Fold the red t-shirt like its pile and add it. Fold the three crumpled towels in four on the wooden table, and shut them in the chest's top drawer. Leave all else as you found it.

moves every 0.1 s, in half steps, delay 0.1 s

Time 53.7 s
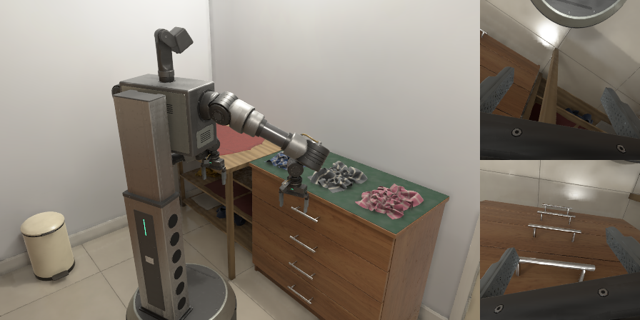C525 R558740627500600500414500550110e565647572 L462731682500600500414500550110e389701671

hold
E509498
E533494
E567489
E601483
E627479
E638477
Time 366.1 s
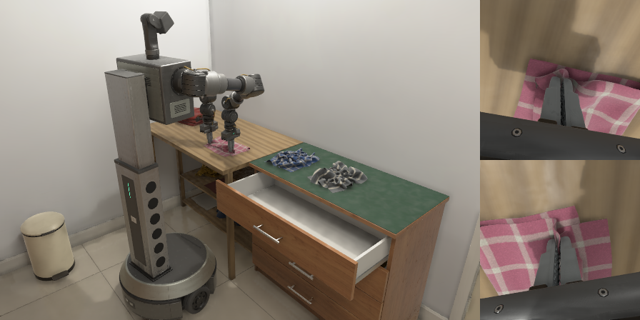C525 R484723763503600502429503429004e515616725 L450723797502600502571497571002e409614822

R504514502 L505508506
hold
hold
hold
hold
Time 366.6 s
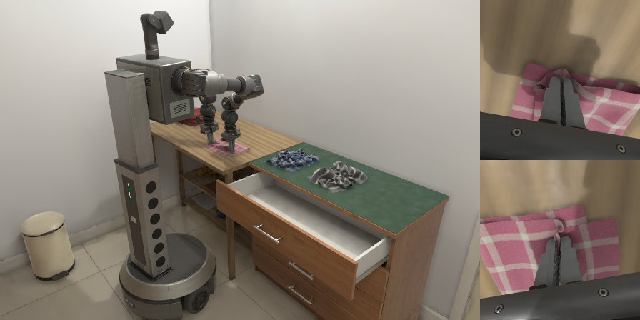C525 R485724764504600504429505430005e514618725 L451725798504600504571495570002e409615821

hold
R501502499
hold
R499502499 L500502500
R499502499
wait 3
R499502499500500500510 L500500500500500500510
R496502496500500500508 L497500497
R495502494500500500513 L496502496500500500515
R495500494 L495502494
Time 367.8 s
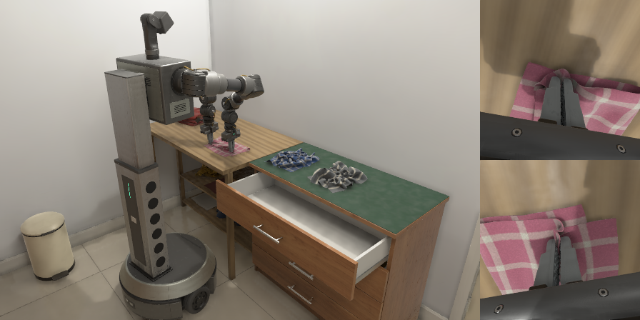C525 R484724764504600504429506430010e515617725 L451725798504600504571495570006e409615821

R495498494500500500510 L495500494500500500505
R495500494 L493502493
R495500494500500500515 L493502493500500500505
R495500494 L492502494
R495500494500500500519 L493502495500500500505
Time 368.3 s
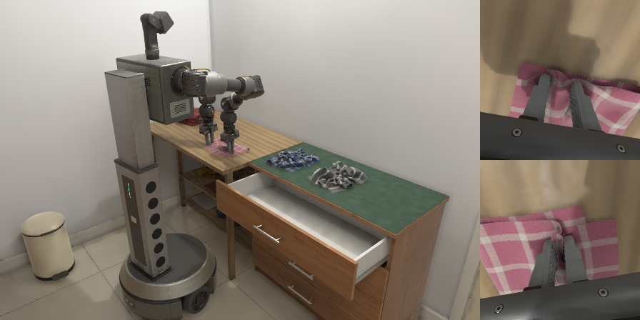C525 R483724762504600504429506430013e515618725 L449725796504600504571495570027e409615822

R493500495 L495502494
R494500497 L496502496
hold
R499502499
hold
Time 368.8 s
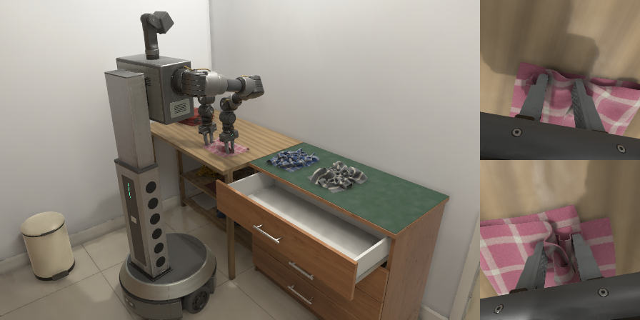C525 R482724761504600504429506430032e515618725 L448725795504600504571495570031e409616822

hold
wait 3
R499500499 L496502498
R497502494 L493502498
R495502491 L492502500
R495502491 L492500500
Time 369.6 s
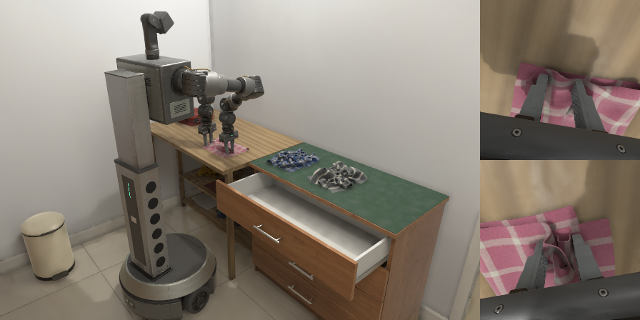C525 R481725760504600504429505430032e515619725 L447725795504600504571495570031e408616822

R495502491 L490502498
R496502490 L490502498
R496502490 L492502500
hold
R499500499
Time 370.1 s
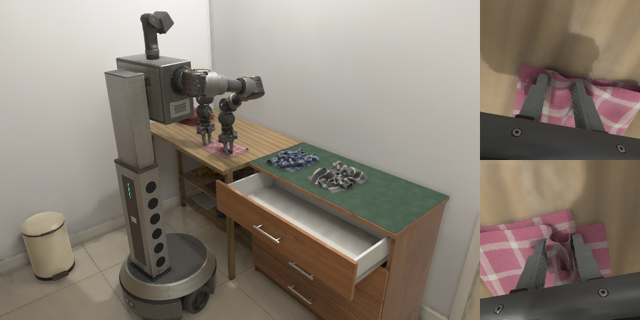C525 R480725758504600504429506430032e515619724 L445725795504600504571495570031e407616823

hold
hold
R496498496 L500494500
R491496490 L500486500
R487496482 L500482500
R484498474 L500482500
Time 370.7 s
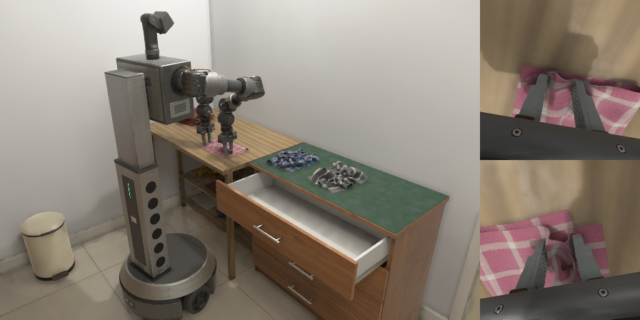C525 R479724757504600504429505430032e515619724 L445723795504600504571495570032e407615823

R483500469 L500484500
R482500468 L500486500
R484498474 L500484500
R488494478 L500480500
R492484485 L500474500
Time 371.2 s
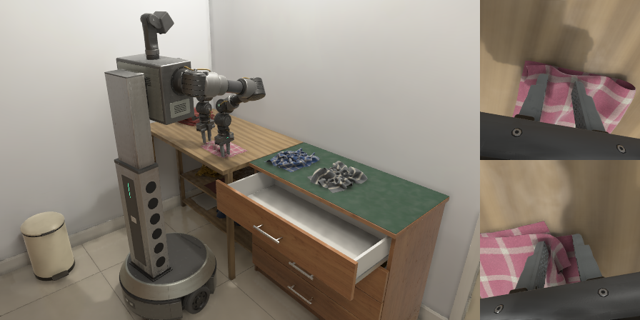C525 R475724750504600504429506430032e516620722 L445719795504600504571495570032e407612824

R493472490 L500468500
R496468496 L500470500
R497472500497498500500 L500476500499498501500
R501476501e501474507 L500482500
R503476506499498501500e504472504 L501482501499498501500
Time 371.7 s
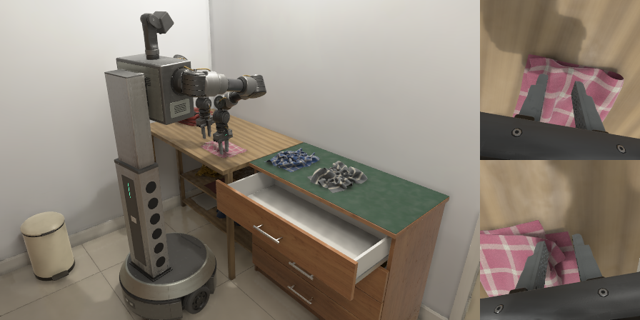C525 R474718748504600503429505430032e517617723 L445712795504600504571495570032e406607825

R505476506 L504482502499498501500
R507476507499498501500 L504482502
R509478510499498501500 L506484503499498501500
R511478515 L505484506
R512480516499498501500 L507486507499498501500e506482497
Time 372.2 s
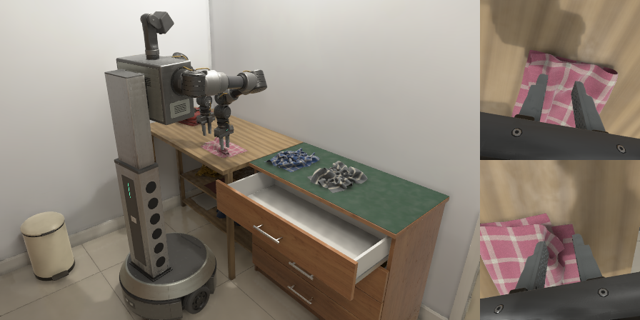C525 R475712750503600502430504428032e518610723 L446708795502600502570497572032e406604826

R513480518 L508486506e507484496
R518480519499498501500 L510486505499498501500
R519482521 L510486505
R519484524499498501500 L510490508499498501500
R523484528499498501500 L511492509
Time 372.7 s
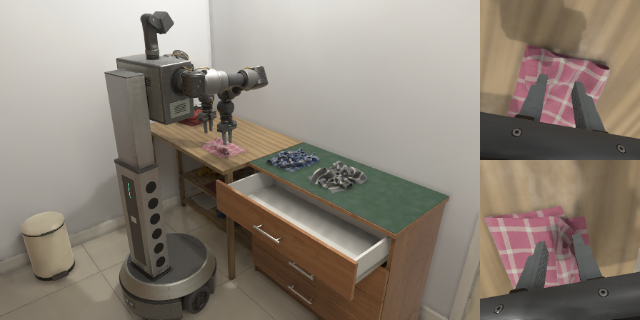C525 R479707754502600501431502427032e519606723 L448704797501600501569498573032e406600826

R525486531 L511492509
R528488531499498501500 L511494509499498501500
R531488534 L514494509
R531488537 L514496509499498501500
R527492532 L511498509
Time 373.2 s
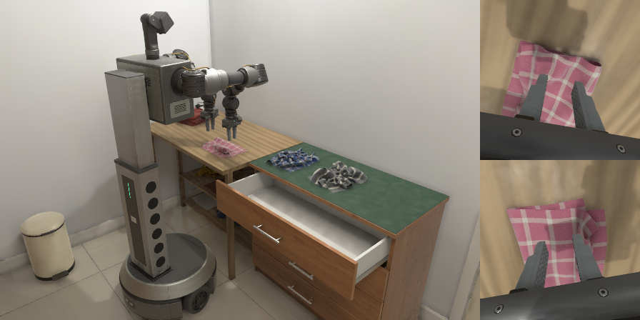C525 R486703762501600500433500426032e519603723 L451703799500600500568500574032e407599825

R519494524499498501500 L507500507
R511498512 L504500504
R503498503500500500500
hold
hold
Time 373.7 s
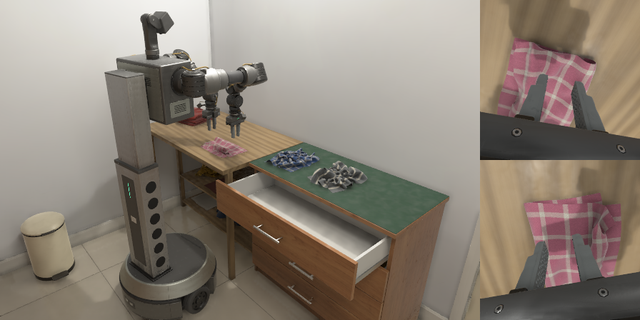C525 R490702767500600499433499426032e518602724 L453702801500600500567500574032e408599825

R485502487e500496500 L507500505
R467506470e500498500 L515502513499500501500
R452510457 L522508521499502501500
R448514452 L524512524499502501503
R447520454 L525518521497504503500
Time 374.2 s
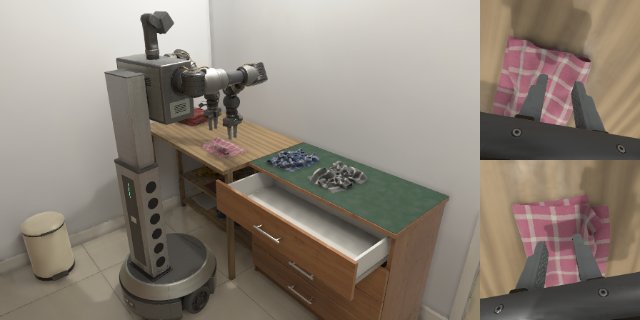C525 R484703762500600500433500426032e519602724 L456703803499600499568501574032e409599824

R452522460 L525520521
R458526463 L520526519499502501500
R465528470501500501500 L518528516499502501500
R470530476 L514530512499502501500
R475532479 L511532509499502501500
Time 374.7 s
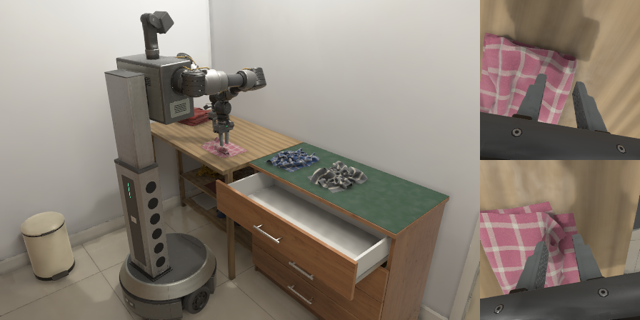C525 R473709752500600500433500426032e517609724 L462709809497600497569504572035e413604820

R484534485 L507534507500502503500
R489534494 L504536504499504501500
R494540497e490526504 L503542503
R499542501 L500544503
R501536504 L499540499
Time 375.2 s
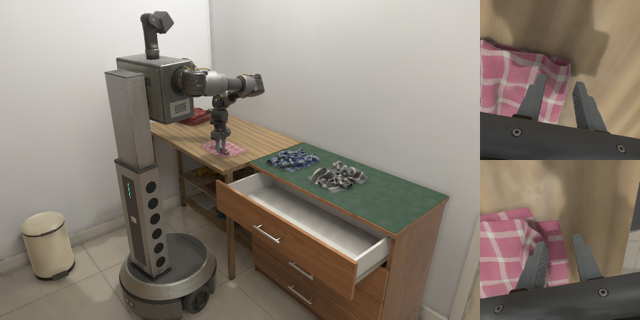C525 R469718749500600500433500426032e515617725 L463718810496600496571506570035e416612816

R504528504 L500530497
R504516502 L501516499
hold
hold
hold
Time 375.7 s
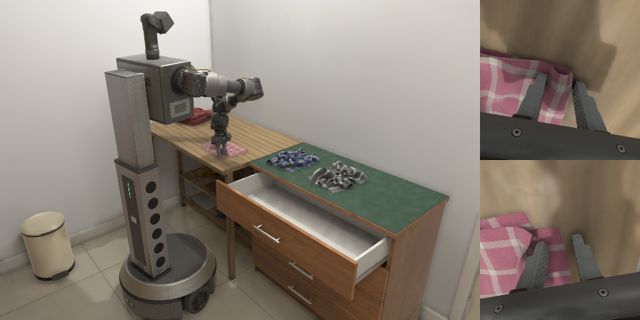C525 R469724750500600500433500426032e514621725 L464725810496600496571506570035e417617814

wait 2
L500500500
hold
R499502501 L500502500
hold
L500502500
R499502499 L499502501
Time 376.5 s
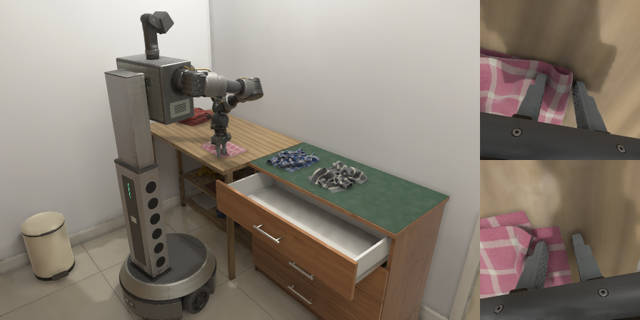C525 R469725750500600500433500426032e514621725 L463725810496600496571506570035e417617814

hold
R500502497 L500502500
R503502494 L500502500
R505502487
R506500483 L500502500
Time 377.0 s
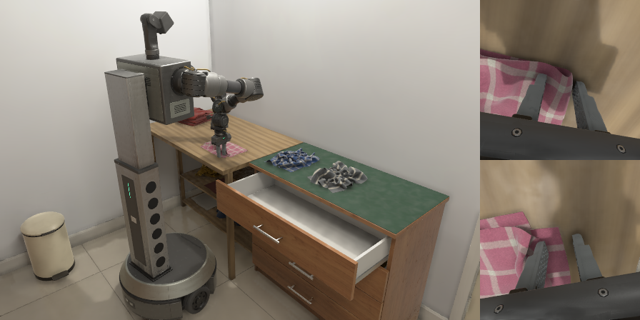C525 R469725749500600500433500426032e514621724 L463725810496600496571506570035e417618814

R508502482
R506502483
R506500483
R506500483
R506500483
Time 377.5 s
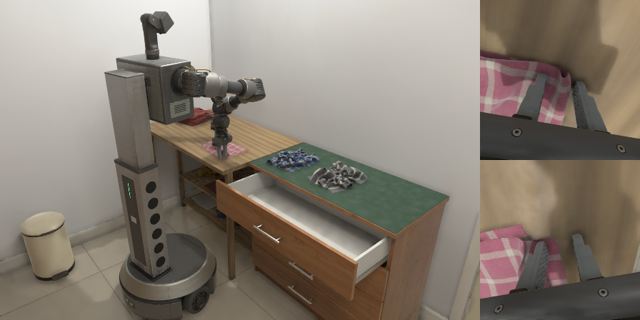C525 R471725745500600500433500426032e517622722 L463725810496600496571506570034e417618814

R506502483
R505502485
R503502489
R502500496
hold
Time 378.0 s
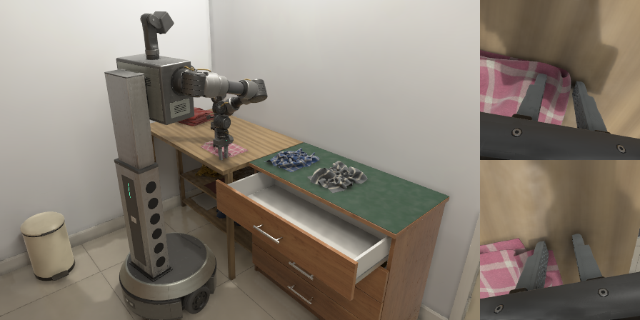C525 R472725741500600500433500426032e519622719 L463725810496600496571506570034e417618814

hold
R500486500
R500470500
R499460501
R500460503500502500500
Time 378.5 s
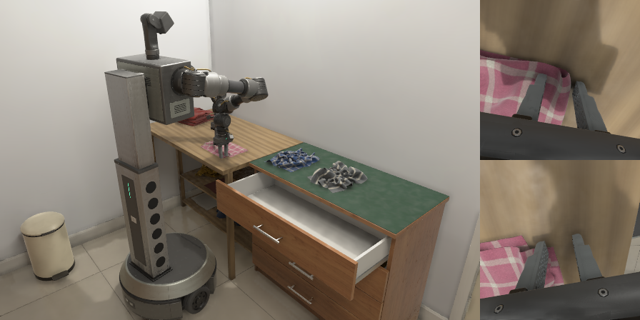C525 R473721741500600500433500426032e519620719 L463725810496600496571506570035e417618814

R505464512
R511468517497504500503 L500502500
R517470528
R520472536499504501500
R525478545
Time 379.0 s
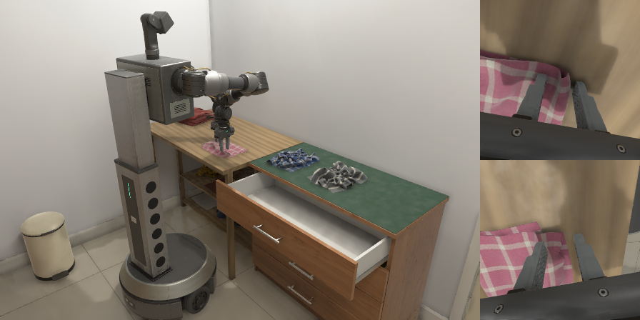C525 R475712746500600499431499428035e520613720 L463726810496600496571506570034e417618814

R532482552499502501500e497476508
R535484560499502501500e492478512
R537488564499504501500e489484515
R531492558e486488518
R525498542
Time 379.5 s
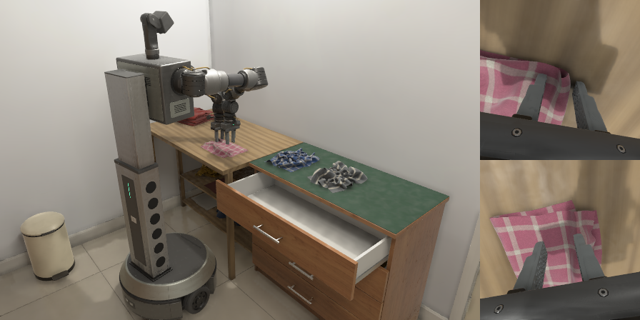C525 R483708760498600498429497430035e519607722 L463726810496600496571506570034e417618813

R515498522500500500500
R505500506
R500500500
hold
R501500501
R508504512 L500496500
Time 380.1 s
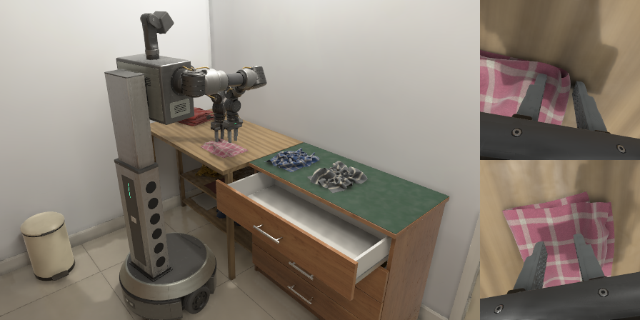C525 R486708764498600498429497430035e518606724 L463726810496600496571506570034e417618814

R516508521499500501500 L500490500
R523516531 L500484500
R527520535499500501500 L501482501500500503500
R527526535499502501500 L500484500
R525528534499502501500 L501490499
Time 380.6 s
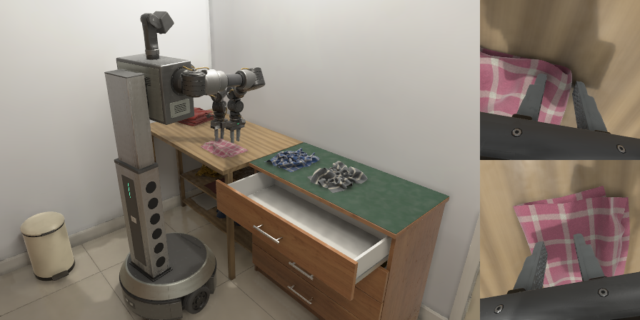C525 R490711770497600497429495430035e515608727 L463723810495600496571506570035e417616814

R523534531499500501500 L500494500
R520536528 L500498500
R515532519
R508526512
R505514506
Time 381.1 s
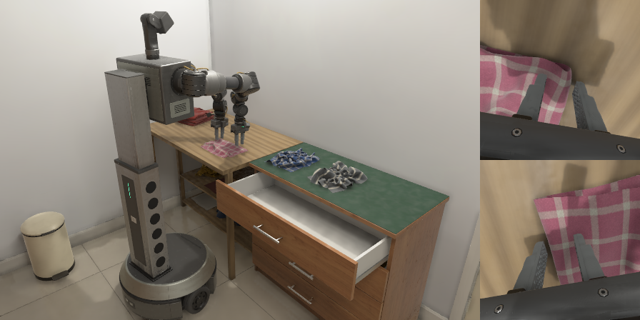C525 R496720778496600495429493430035e509615731 L463722810495600496571507570035e417615814

hold
hold
hold
R500506500 L500506500
R499514499 L499512499500500497500
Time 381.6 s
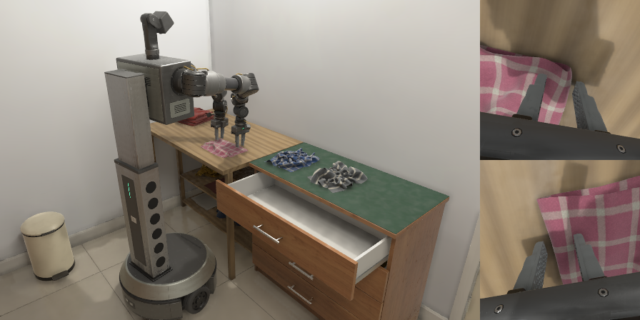C525 R496721778496600496429494430035e508617732 L464722810495600496571507570035e417615814

R499518499 L499516499
R499516501 L497516500
R499510501
L500504500
hold
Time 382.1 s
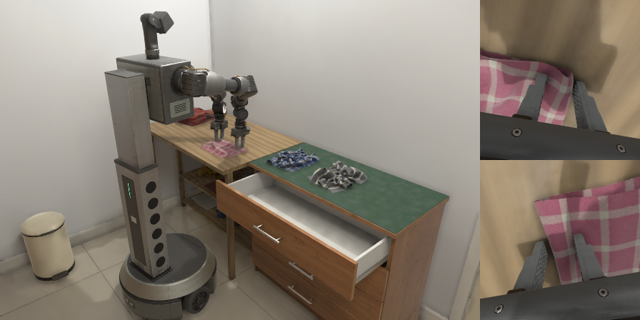C525 R496725778496600495429494430035e506619732 L463725810496600496571506570035e417618814

R501500499501500501500
hold
R500500500
hold
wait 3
L500500500
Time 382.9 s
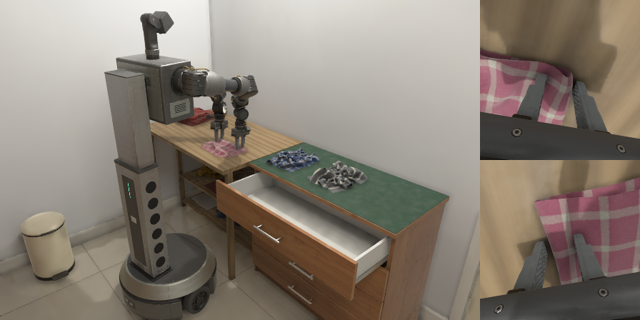C525 R496725778495600496429494430035e507619732 L463725810496600496571506570035e417618814

R499502499 L500504500
R499506499 L500506500
R499506499 L500506500
R500506500 L500506500
hold
R500506500
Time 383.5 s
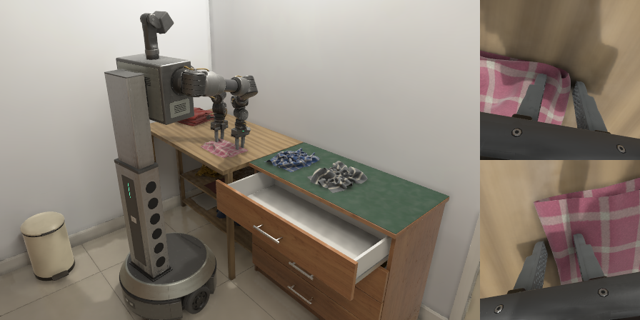C525 R496725778495600496429494430035e507620732 L463726810496600496571506570035e417618813

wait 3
R499506499500500500496 L499506499500500500496
R497506497 L497506497
R496506496500500500491 L496506496499500501491
R496504496 L495506494
R497506497499500501495 L496506496499500501495
